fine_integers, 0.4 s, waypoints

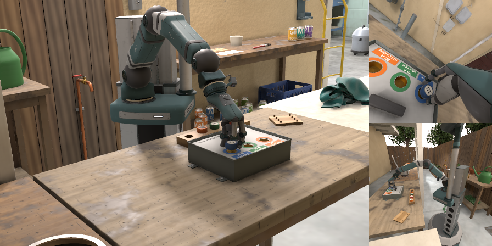R 618 442 82, 1 -1 -100, 78 62 1, 7, tips 0 31 125, 31 61 125, 6 45 69. Base. Camera 1771 571 511, -93 -21 -30, -21 98 -3
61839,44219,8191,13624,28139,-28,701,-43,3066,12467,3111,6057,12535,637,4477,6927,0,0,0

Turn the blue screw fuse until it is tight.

61824,44211,8190,13612,28152,-41,0,1433,3666,12255,2015,5444,12239,636,4476,6849,-5,0,4
